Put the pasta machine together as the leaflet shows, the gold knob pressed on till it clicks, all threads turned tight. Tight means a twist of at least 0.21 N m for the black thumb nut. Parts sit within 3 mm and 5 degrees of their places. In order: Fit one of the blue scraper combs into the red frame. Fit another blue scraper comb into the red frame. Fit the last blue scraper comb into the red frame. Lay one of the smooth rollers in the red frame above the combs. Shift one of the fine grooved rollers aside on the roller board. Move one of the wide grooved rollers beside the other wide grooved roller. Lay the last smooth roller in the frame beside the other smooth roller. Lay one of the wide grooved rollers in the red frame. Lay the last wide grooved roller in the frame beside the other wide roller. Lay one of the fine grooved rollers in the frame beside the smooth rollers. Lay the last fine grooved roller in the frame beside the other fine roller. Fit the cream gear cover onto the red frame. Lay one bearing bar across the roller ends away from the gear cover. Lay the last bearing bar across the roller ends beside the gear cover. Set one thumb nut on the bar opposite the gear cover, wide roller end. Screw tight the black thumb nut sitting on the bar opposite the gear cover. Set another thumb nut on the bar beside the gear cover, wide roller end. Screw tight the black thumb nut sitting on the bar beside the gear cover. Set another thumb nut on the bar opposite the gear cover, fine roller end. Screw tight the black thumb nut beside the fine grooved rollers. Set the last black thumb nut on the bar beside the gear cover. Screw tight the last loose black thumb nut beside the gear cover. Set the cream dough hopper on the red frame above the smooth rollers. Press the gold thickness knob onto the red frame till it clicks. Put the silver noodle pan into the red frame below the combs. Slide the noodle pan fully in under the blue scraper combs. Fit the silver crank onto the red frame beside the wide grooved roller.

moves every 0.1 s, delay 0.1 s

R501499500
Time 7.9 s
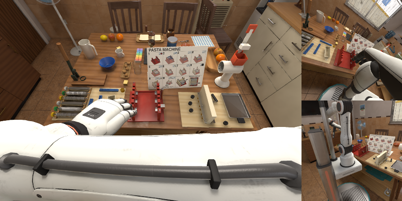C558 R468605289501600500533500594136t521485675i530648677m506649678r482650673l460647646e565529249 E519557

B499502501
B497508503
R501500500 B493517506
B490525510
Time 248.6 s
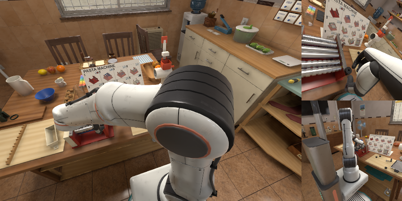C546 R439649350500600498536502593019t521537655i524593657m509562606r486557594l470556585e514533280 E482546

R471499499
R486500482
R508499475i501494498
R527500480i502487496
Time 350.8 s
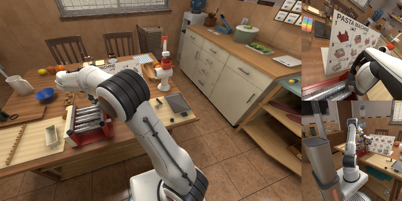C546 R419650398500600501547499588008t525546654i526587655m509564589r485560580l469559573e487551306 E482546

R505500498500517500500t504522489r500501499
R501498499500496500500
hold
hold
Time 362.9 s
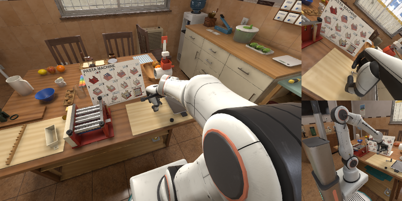C546 R508648382500600500462500593016t524540655i525593657m509562605r486557594l470555585e531531264 E482546

R524514496499488500500
R527515496499487500500
R531518495500485499500
R533519494500483499500
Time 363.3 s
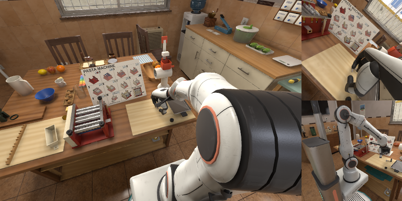C546 R519654380499600500445500584016t524540655i525593657m509562605r486557594l470555585e531531272 E482546

R536520494500482500500
R537522494500482500500
R535523494499483499500
R530524495499485498500
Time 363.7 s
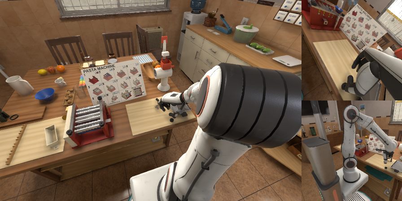C546 R534663377499600501425498566016t524540655i525593657m509562605r486557594l470555585e537533287 E482546

R518524497499491499500
R507522498498496499500
R501512499
hold
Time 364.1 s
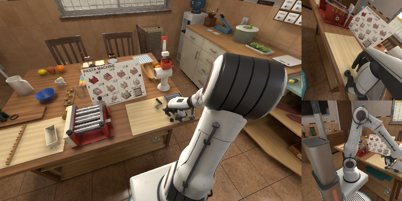C546 R540673376499600499417499556016t524540655i525593657m509562605r486557594l470555585e542535296 E482546

hold
hold
hold
hold
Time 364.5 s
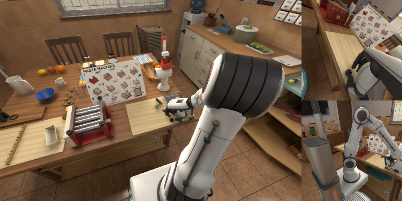C546 R541673376500600500418500557016t524540655i525593657m509562605r486557594l470555585e542535296 E482546

hold
R499500500
R498501500
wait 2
R500500499
R499506498501499500500
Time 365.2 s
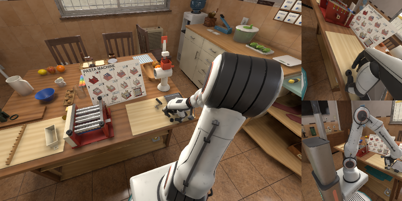C546 R540674376500600499418500557016t524540655i525593657m509562605r486557594l470555585e542535296 E482546

R498512497501498500500
R498514497
R500513499
R500507500
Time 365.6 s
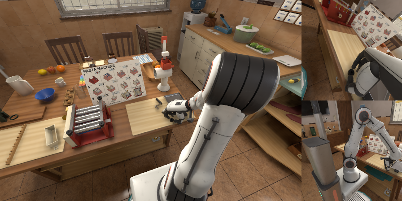C546 R540680375500600500417500555016t524540655i525593657m509562605r486557594l470555585e543537300 E482546

hold
R500500499
Rt500503500i500498501
Rt500505500i500496501
Ri500495500
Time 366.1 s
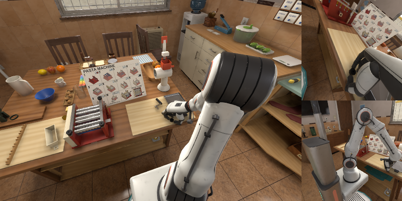C546 R539680375500600500417499555014t524541655i525592656m509562605r486557594l470555585e543537300 E482546

Rt500503500i500495500
Rt500498500i500498500
Rt500500499i500497499m500500499r500500499l500500499
Rt501504497i501495497m500500496r500500496l500500497
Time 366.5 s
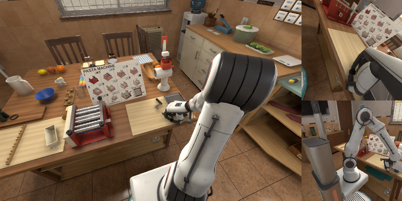C546 R539680375500600500417499555011t524543655i525589657m509562605r486557594l470555584e543537300 E482546

Rt501508497i501492497m500500495l501501496
Rt501507497m500500495r500500496l501501496
Rt501508498i501493498m500500495r499500496l501501496
Ri501492498m500500496r499500496
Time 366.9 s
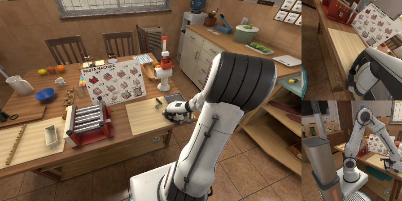C546 R539680375500600500417500555008t525545654i525587656m509562598r486557588l470556579e543537300 E482546

Rm500500496r500501496l500501497
Rt501508497m500500496r500501496l500501497
R500499500
R500491500m500500496r500501496l500501497
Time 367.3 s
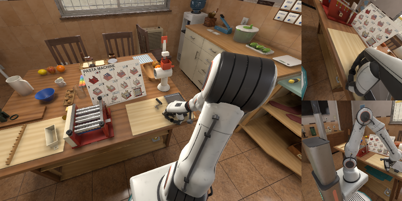C546 R539680375500600500417500555008t525545654i525587656m509562594r486558584l469558576e543537300 E482546

R500480499
R500470499i502492496m500501497r500501497l500501498
R500465499m500502498r499502498
R499458500
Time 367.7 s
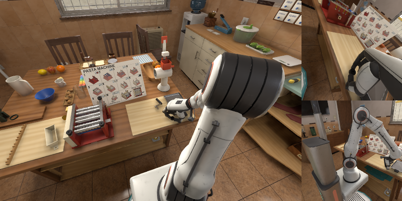C546 R540668375500600501417499555009t525545654i526587656m509563590r486559580l469559573e539534291 E482546

R496453500
R485454500499499500500
R472463501
R460477502499499500500
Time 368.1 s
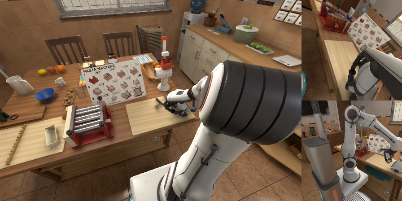C546 R535651376500600501416500555009t525545654i526587656m509564589r486560580l469559573e533531279 E482546

R451489502
R448496502500498501500
R449497503
R448498503
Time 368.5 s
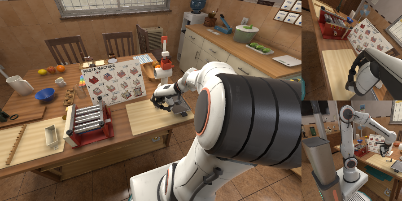C546 R511646377501600500415501553009t525545654i526587656m509564589r486560580l469559573e531531274 E482546

R449498502501499502500
R448498502501498502500
R449498503
R448498502501499502500
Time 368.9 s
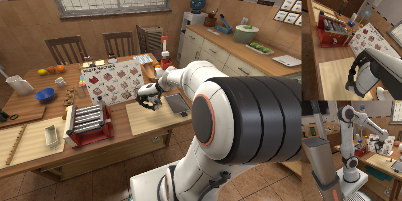C546 R489646378502600499414502551009t525545654i526587656m509564589r486560580l469559573e530531276 E482546

R447497502501499502500
R449497502501499502500
R448498503501499502500
R449498503501499502500
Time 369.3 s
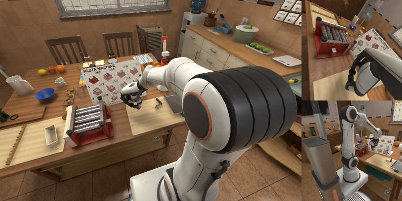C546 R466645380502600500413502550009t525545654i526587656m509564589r486560580l469559573e527532282 E482546

R449498502501498502500
R449497502
R448497502501499502500
R449498502501499502500
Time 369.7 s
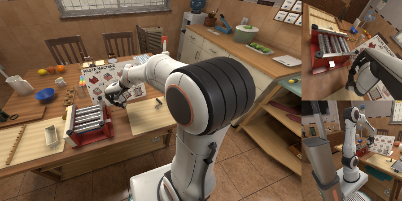C546 R446644381501600500412501548009t525545654i526587656m509564589r486560580l469559573e521533289 E482546

R449498502500499502500
R448497503500499502500
R449497503501499502500
R449498502501498502500
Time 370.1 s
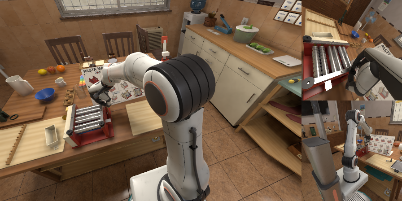C546 R420644382501600499412501547009t525545654i526587656m509564589r486560580l469559573e511537297 E482546

R450498502
R449497503501499502500
R449497502501499502500
R450498502501499502500
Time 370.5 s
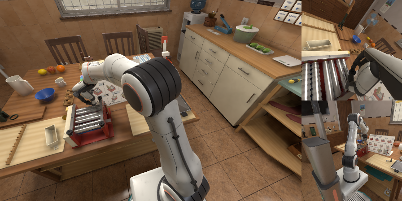C546 R400643383501600499411501545009t525545654i526587656m509564589r486560580l469559573e499544304 E482546

R453498502501499502500
R463498502
R475498501
R488499501
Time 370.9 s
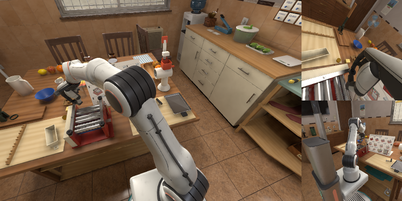C546 R381642384501600500410501544009t525545654i526587656m509564589r486560580l469559573e489551309 E482546

hold
hold
R501499500
hold
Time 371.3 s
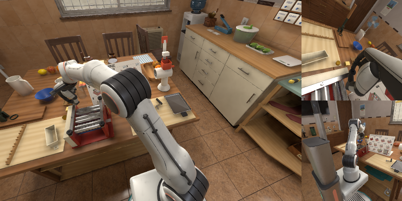C546 R380642385499600500410499544009t525545654i526587656m509564589r486560580l469559573e488552309 E482546

hold
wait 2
R502498499500499500500
hold
R502498500
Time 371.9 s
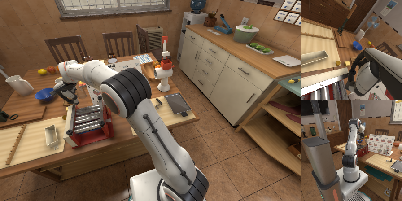C546 R380642385499600500410499543009t525545654i526587656m509564589r486560580l469559573e489552309 E482546

hold
hold
hold
R502504500502500500500
R502509500503500501500
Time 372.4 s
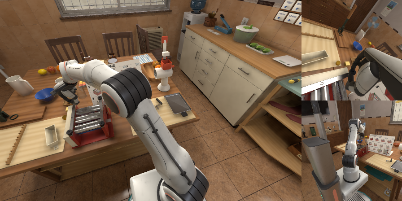C546 R380643385500600501410499543009t525545654i526587656m509564589r486560580l469559573e489551309 E482546

R501509500502500501500
R501507500
R501506499
R501505499501502500500
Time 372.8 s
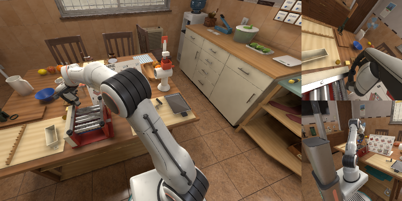C546 R380647385499600503410498543009t525545654i526587656m509564589r486560580l469559573e488552309 E482546

R501502499501508500500
R501500499500515500500
R501500499500518500500
R501499498500519500500
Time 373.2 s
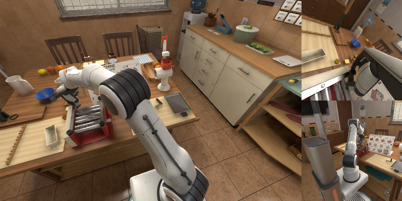C546 R380648385499600503420498560009t524545654i526587656m509564589r486560580l469559573e488551307 E482546

R501498498500519500500
R501498499500519500500
R501499498501518499500t503507498i501491496r500501499
R501499498501518499500
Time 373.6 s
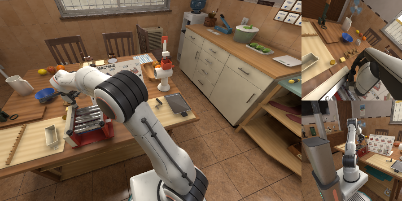C546 R380648385500600502440498580009t524545654i526587656m509564589r486560580l469559573e485551304 E482546

R501499499500519499500
R501498499500518499500
R501496498501511499500
R501494498
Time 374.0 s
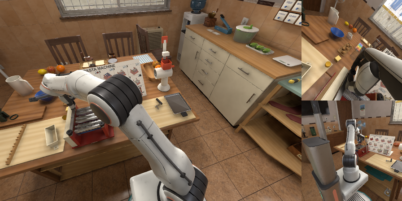C546 R381648385501600502461498592009t525545654i525587656m509564589r486561579l469559573e482553303 E482546

R501494498
hold
hold
R501498499
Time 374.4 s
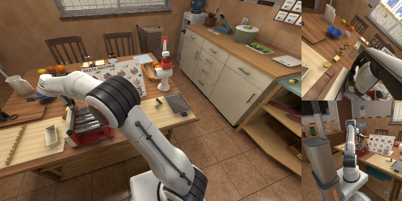C546 R381648385502600502461498592009t525545655i525587656m509564589r486561579l469559573e482553302 E482546

hold
hold
hold
R501499499
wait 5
Rt500507497
hold
Rt500506498i501493497
Rt500502499i500497499
Rt501500500i500501500
Rt501499500i500501500r501500500l499500500
Rt501498500i500502500
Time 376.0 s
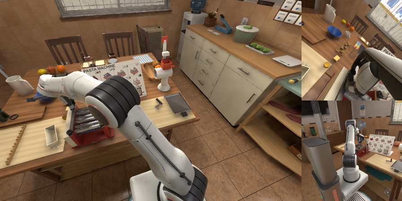C546 R381648385502600503461498592011t525544655i525589657m509564589r486561579l468559573e482553303 E482546

R501499500t500497500i500502500
Rt500495500i500504499r499500500l501500500
Rt500497500m500500502r499499501l501499501
Rt499499500i499502500m500499508r499500505l501500502
Rt499500500m500499508r500498505l501498508
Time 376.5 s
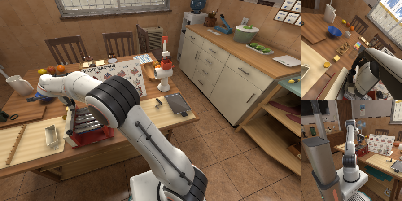C546 R381648386502600503461498592017t525540655i525593656m509563592r486560581l468558574e482553303 E482546

R501498499m500500509r500497509l501499506
R496497496498500502500m500499508r500498507
R491497493497500503500m500499507r500501505l501500502
R494498489498499502500m500500503r500500503l500500502
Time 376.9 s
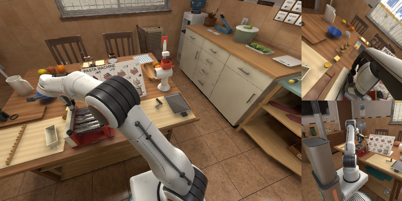C546 R379648384500600501461499592017t524540655i524593656m509562602r486558590l469557580e481554303 E482546

R501498487m500500502r500500503l500500502
R518498497500498501500l500500502
R532499511500498500500r500499502
R525500522499499499500i500497499l501499501
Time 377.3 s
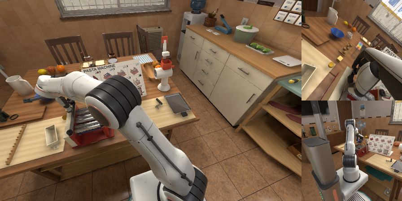C546 R384647384499600500458499591019t524540655i523598658m509562605r486558593l469557583e486550302 E482546

R502500523499499500500i501494498l501499501
R478499510500499500500l501499501
R468499490500499500500i500499500l501499501
R480497476501498501500
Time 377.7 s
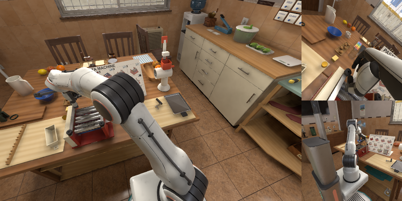C546 R378648387499600498456501590022t521535656i524593656m509562605r486557594l470556584e481555305 E482546

R502498475t504506499i500500501
R525499491500499501500t501502500
R534498511500498500500
R524501524i500496498
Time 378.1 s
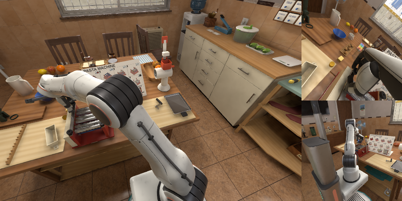C546 R382647382498600500454499589019t525540655i524599659m509562605r486557594l470555584e487549302 E482546

R501501523499499500500
R477499508500498500500
R468498489
R481497476501499501500t502502499
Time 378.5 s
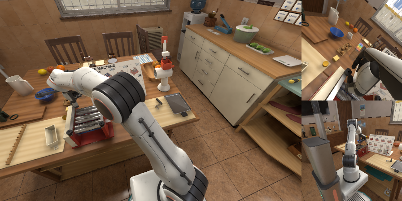C546 R378648387499600499452501588022t521534656i525593656m509562605r486557594l470555584e481554305 E482546

R503498475501498501500t504506498
R525498492500498501500t501502499
R534499512
R522501525499499499500t499500500
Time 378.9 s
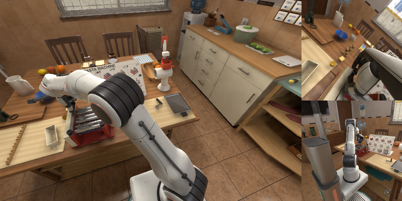C546 R384647384499600500449499586018t525541654i524598658m509562605r486557594l470555584e487549302 E482546

R500501523499499500500i500494498
R477498507500498500500i500499500
R469498487
R483497474501499501500t503502500
